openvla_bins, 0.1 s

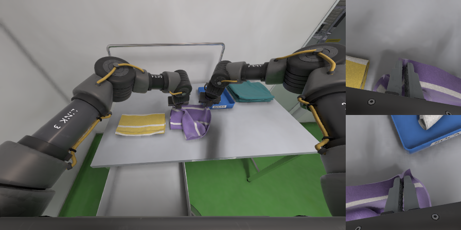R 206 -64 732, 3 32 95, 99 8 -6, 5. L 24 -67 737, -4 12 99, 100 -5 5, 6. Base. Head 0 47. Camera 1400, 0 -68 -73

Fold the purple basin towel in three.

127 119 119 135 125 123 0 127 122 118 137 129 129 17 128 128 128 128 128
